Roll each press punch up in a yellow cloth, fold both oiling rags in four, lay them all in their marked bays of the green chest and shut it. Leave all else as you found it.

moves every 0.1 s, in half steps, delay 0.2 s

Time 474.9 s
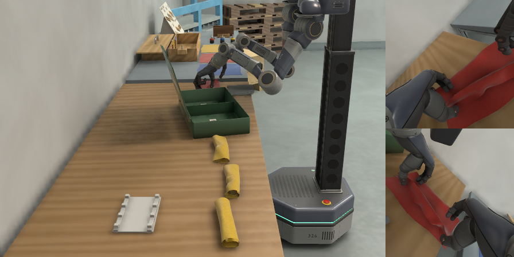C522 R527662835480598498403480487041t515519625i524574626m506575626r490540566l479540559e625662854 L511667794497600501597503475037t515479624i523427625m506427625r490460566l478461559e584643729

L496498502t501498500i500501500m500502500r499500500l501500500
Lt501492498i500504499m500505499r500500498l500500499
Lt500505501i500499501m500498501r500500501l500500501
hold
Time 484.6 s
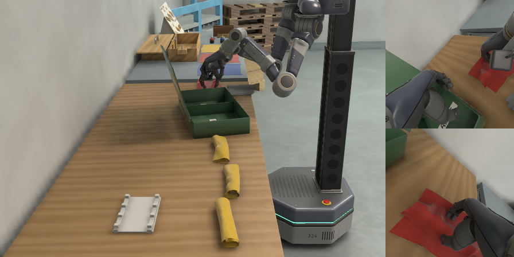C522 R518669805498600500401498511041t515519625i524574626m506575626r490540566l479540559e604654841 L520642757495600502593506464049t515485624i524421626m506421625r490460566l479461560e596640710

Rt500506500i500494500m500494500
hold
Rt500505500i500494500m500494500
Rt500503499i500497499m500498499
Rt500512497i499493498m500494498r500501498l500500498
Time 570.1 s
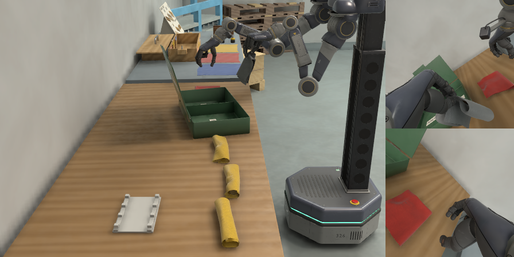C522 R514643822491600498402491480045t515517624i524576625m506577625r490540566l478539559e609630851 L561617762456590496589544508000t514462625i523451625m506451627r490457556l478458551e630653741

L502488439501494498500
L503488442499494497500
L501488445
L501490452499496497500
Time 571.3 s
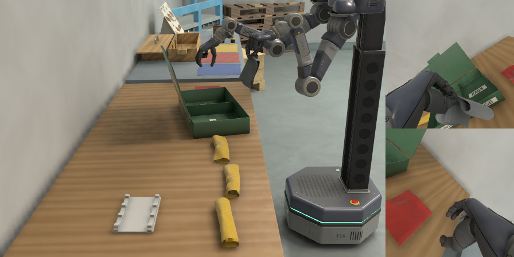C522 R514643822491600498402491480045t515517624i524576625m506577625r490540566l478539559e609630851 L561612733460591493590541515000t514462625i523450625m506451627r490457556l478458551e627649733

hold
hold
hold
L503498502
hold
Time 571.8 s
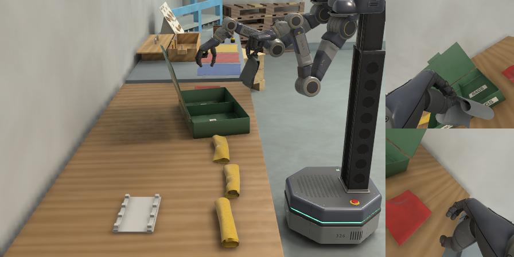C522 R514643822491600498402491480045t515517624i524576625m506577625r490540566l478539559e609630851 L561612733460591493590541515000t514462625i523450625m506451627r490457556l478458551e627649733

hold
hold
B503500500
B512500500
B524500499
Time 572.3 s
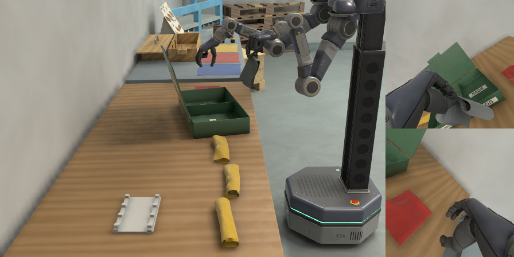C522 R514643822491600498402491480045t515517624i524576625m506577625r490540566l478539559e609630851 L561612733460591493590541515000t514462625i523450625m506451627r490457556l478458551e626649733

B535500499
B542500499
B547500499
B548500498
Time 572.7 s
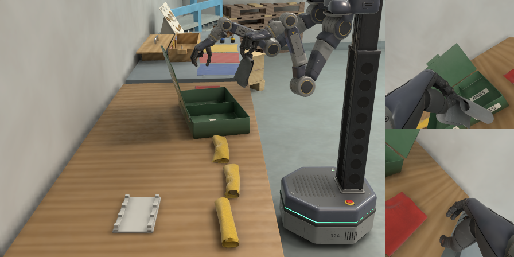C522 R500643823491600498402491480045t515517624i524576625m506577625r490540566l478539559e595629852 L546612734460591493590541515000t514462625i523450625m506451627r490457556l478458551e613649734

B545500498
B539500499
B531500499
B521500499
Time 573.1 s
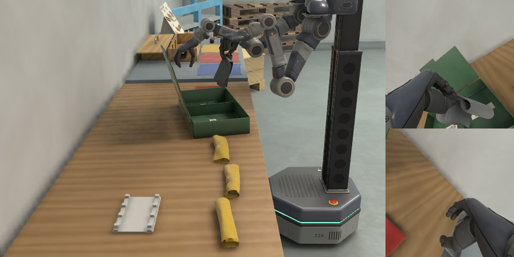C522 R481643825492600498402491480045t515517624i524576625m506577625r490540566l478539559e576630854 L528613736460591493590541514000t514462625i523450625m506451627r490457556l478458551e593649735

hold
hold
hold
hold
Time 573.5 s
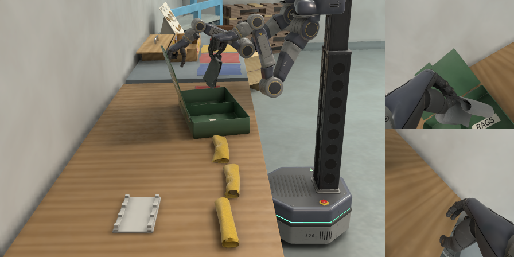C522 R474643826492600498402492481045t515517624i524576625m506577625r490540566l478539559e571630854 L520613737460591493590541514000t514462625i523450625m506451627r490457556l478458551e587649735

hold
hold
hold
hold
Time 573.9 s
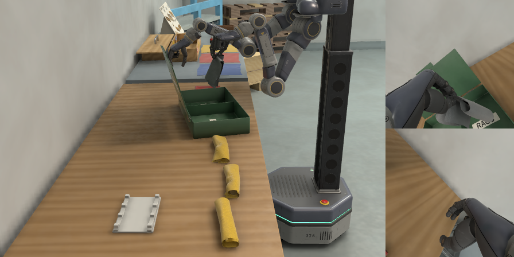C522 R475643825492600498402492481045t515517624i524576625m506577625r490540566l478539559e571630854 L521612737460591493590541514000t514462625i523450625m506451627r490457556l478458551e587649735

hold
hold
hold
hold
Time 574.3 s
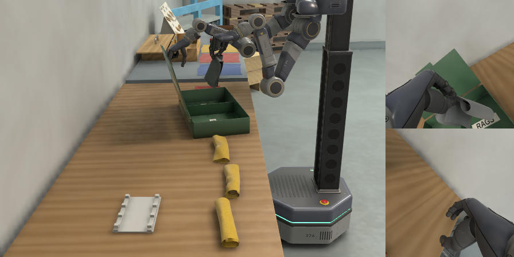C522 R475643825491600498402491481045t515517624i524576625m506577625r490540566l478539559e571630854 L521612737459591493590541514000t514462625i523450625m506451627r490457556l478458551e587649735

hold
hold
hold
hold
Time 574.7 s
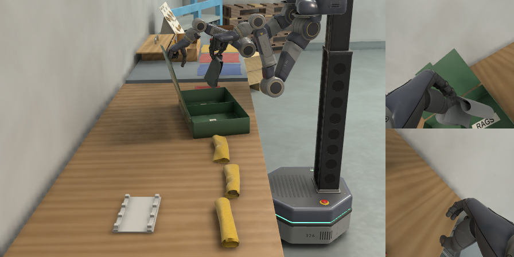C522 R475643825491600498402491481045t515517624i524576625m506577625r490540566l478539559e571630854 L521612737460591493590541514000t514462625i523450625m506451627r490457556l478458551e587649735

hold
hold
hold
hold
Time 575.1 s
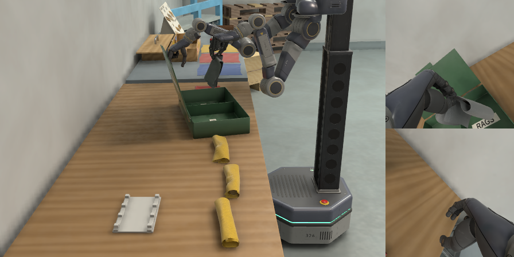C522 R475643825491600498402491481045t515517624i524576625m506577625r490540566l478539559e571630854 L521612737460591493590541514000t514462625i523450625m506451627r490457556l478458551e587649735

hold
R507498497t500499500i500502500m500501500 L502502501499500497500
R512500496500502500500t500492500i500508500m500507500 L500504500501500496500
R519502493 L498508499503500492500
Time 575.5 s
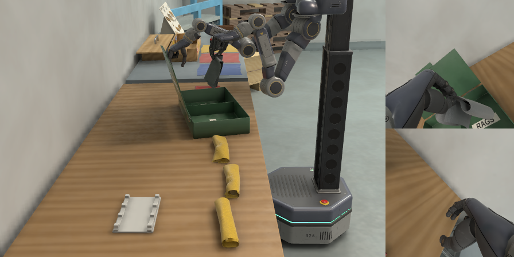C522 R475643825491600498402491481046t515517624i524577625m506577625r490540566l478539559e571630854 L521613737460592493590540514000t514462625i523450625m506451627r490457556l478458551e587649735

R524504490500502500500 L497512498502500489500
R527504485500504500500t500498500 L494514498502500487500
R531504482499504497500m500501500 L494518498501500484500
R534504482499504497500 L492520497502498482500
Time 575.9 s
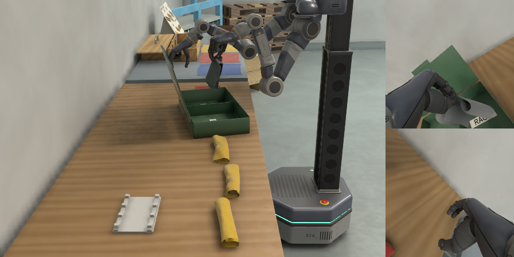C522 R480644823491600499402491483060t515509624i524584625m506584625r490540566l478539559e573633853 L520616736468595495593533515000t514462625i523450625m506451627r490457556l478458551e585648735

R536506483501504498500 L492522497502498482500
R536506483501504498500 L492522497502500482500
R536506483501506498500 L492522497502500482500
R534506482 L494522498503500481500
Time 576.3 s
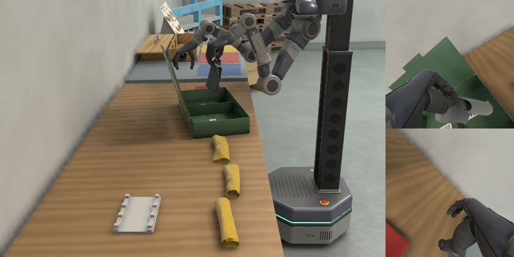C522 R487645819493600499401493486060t515509624i524584625m506584625r490540566l478539559e577637852 L518621735481598497597519516000t514462625i523450625m506451627r490457556l478458551e583646734

R534506482499504497500 L494522498503500481500
R534508482499504497500 L494522498502500482500
R536510483501506498500 L496522499504500483500
R534512485501506498500 L496524499504500483500
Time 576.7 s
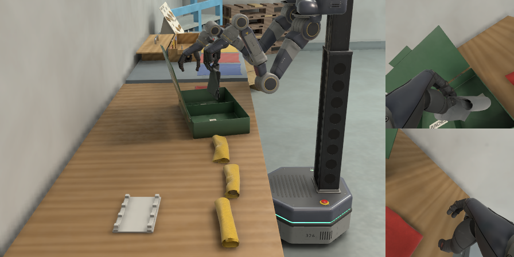C522 R494647814494600499401494490060t515509624i524584625m506584625r490540566l478539559e580641850 L517626734496600499599505516000t514462625i523450625m506451627r490457556l478458551e580644734

R533512483499506497500 L496524499502500482500
R531514482499506497500 L494524501503500481500
R530516484499508497500 L494524501503500481500
R532518485499508497500 L493524500502498482500e493490488
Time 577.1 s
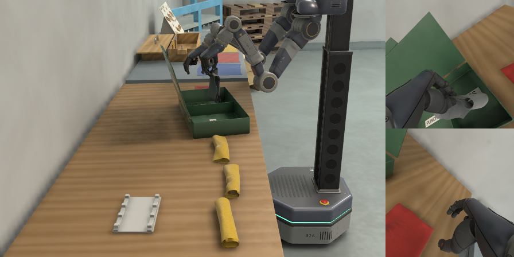C522 R501650810495600500400495494060t515509624i524584625m506584625r490540566l478539559e584644848 L516632734510600502598490516000t514462625i523450625m506451627r490457556l478458551e578642734

R530518484499506497500 L493526500501500484500e495488482
R530520484501506496500 L491526499503500485500e493490488
R529520486499508497500 L488526499503500485500
R525516488499508497500 L490524501502500487500
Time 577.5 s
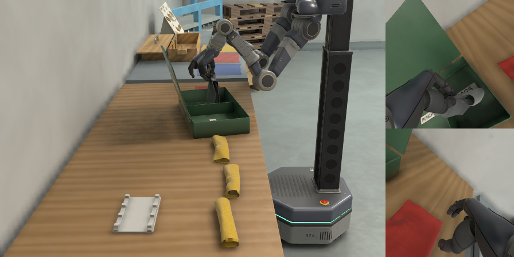C522 R508655806498600500400498501060t515509624i524584625m506584625r490540566l478539559e587646847 L514639734524597504595475516000t514462625i523450625m506451627r490457556l478458551e577640731

R524516490501506498500 L492522502502500489500
R521512490501504498500 L493518500501500491500
R516510494 L496514499500500493500
R509504497498502499500 L497508501
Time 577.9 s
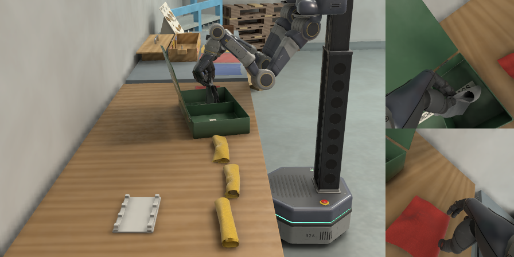C522 R512658804499600500400499505060t515509624i524584625m506584625r490540566l478539559e590648846 L512643734532595505593468516000t514462625i523450625m506451627r490457556l478458551e576639731

hold
R502498501500500500500
hold
hold
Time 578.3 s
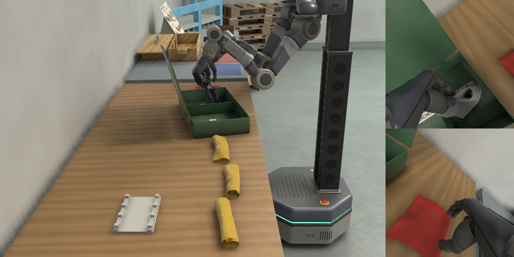C522 R513659803500600500400500506060t515509624i524584625m506584625r490540566l478539559e591649846 L512644733534594505593466516000t514462625i523450625m506451627r490457556l478458551e575639731

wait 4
L505494503502502501500
L508490503501504503500
L512486503498506506500
L514482504499508509500
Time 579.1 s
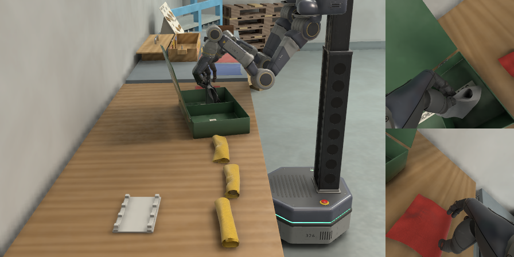C522 R513659803500600500400500506060t515509624i524584625m506584625r490540566l478539559e591649846 L512644734533594506593467515000t514462625i523450625m506451627r490457556l478458551e576639731

L517478504499510509500
L519476503499510509500
L523476506499512512500e512504482
L524478507499512512500e518504473
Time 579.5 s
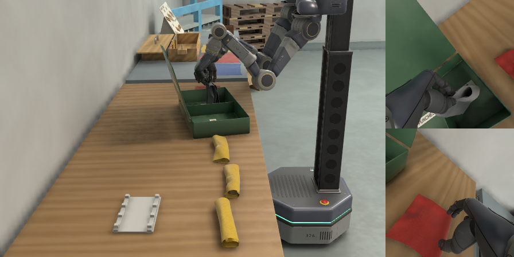C522 R513659803500600500400500506060t515509624i524584625m506584625r490540566l478539559e591649846 L515640734527596503596473509000t514462625i523450625m506451627r490457556l478458551e577640731

L527482506499512509500e519502472
L530490506500514507500e522502471
L530494506501514506500e522506474
L530496506501514503500e521506480
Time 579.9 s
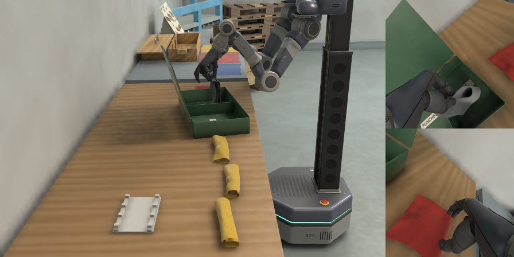C522 R513659803500600500400500506060t515509624i524584625m506584625r490540566l478539559e591649846 L519636735520598500598480500000t514462625i523450625m506451627r490457556l478458551e582641725

L530502506501514503500e521508487
L526506505501512503500e521512494
L512514503501506498500
L499522502499500494500
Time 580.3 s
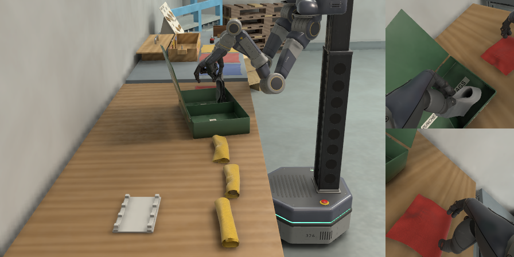C522 R513659803500600500400500506060t515509624i524584625m506584625r490540566l478539559e591649846 L525637735516599498598484490000t514462625i523450625m506451627r490457556l478458551e587644722

L488524499498496492500
L481522499499494490500
L477516499501492488500
L477514499499490487500
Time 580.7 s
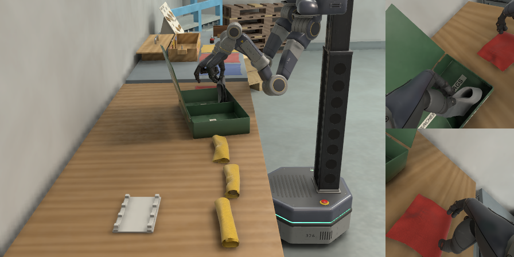C522 R513659803500600500400500506060t515509624i524584625m506584625r490540566l478539559e591649846 L524641735521598498597479490000t514462625i523450625m506451627r490457556l478458551e587644722

L479512498498492489500
L482510498499492490500
L484508499498494492500
L488506499499496494500
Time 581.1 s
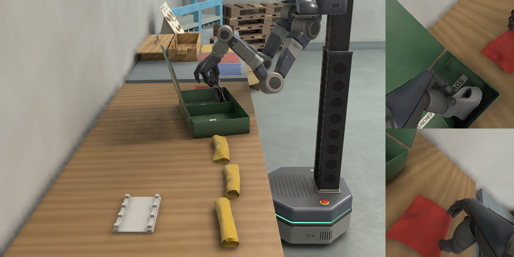C522 R513659803500600500400500506060t515509624i524584625m506584625r490540566l478539559e591649846 L520645735530595499595470496000t514462625i523450625m506451627r490457556l478458551e582641723

L494502501499498497500
hold
hold
hold
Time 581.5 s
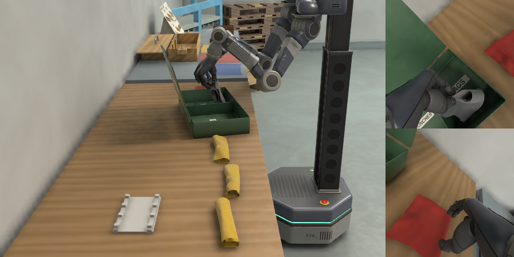C522 R513659803500600500400500506060t515509624i524584625m506584625r490540566l478539559e591649846 L517646734534594500594466499000t514462625i523450625m506451627r490457556l478458551e581639723

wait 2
L499498502500498500500
L494498501500496500500
L488496499498496499500
L486494500498496499500
